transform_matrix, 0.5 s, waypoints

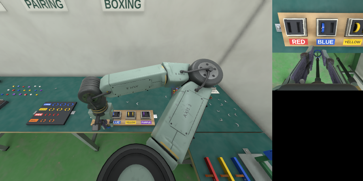R 448 144 52, 0 0 -100, 0 -100 0, 23. Base. Head 0 45. Camera 237 0 506, 71 0 -71, 0 -100 0
matrix: 1.000 -0.003 -0.003 0.448 -0.003 -1.000 -0.001 0.144 -0.003 0.001 -1.000 0.052; gripper: 0.023
base: 0.000 0.000 0.000
head: -0.002 0.785

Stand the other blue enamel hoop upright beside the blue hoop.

matrix: 1.000 -0.002 -0.002 0.450 -0.002 -1.000 -0.001 0.144 -0.002 0.001 -1.000 0.031; gripper: 0.021
